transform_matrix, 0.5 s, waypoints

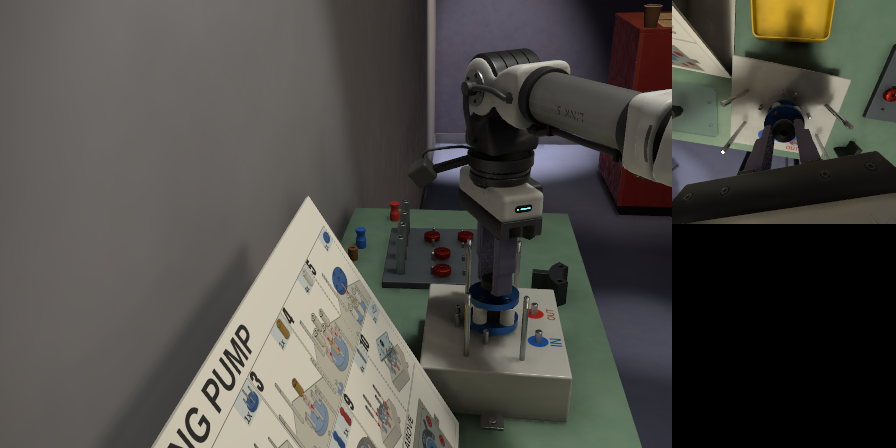R 608 15 974, 0 1 -100, 41 -91 -1, 28. Base. Camera 645 715 1348, 19 -90 -40, -98 -18 -5
matrix: 0.913 0.407 -0.004 0.608 0.407 -0.913 0.006 0.015 -0.001 -0.007 -1.000 0.974; gripper: 0.028
base: 0.000 0.000 0.000

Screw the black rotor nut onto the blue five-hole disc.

matrix: 1.000 0.027 -0.001 0.608 0.027 -1.000 0.007 0.015 0.000 -0.008 -1.000 0.971; gripper: 0.000
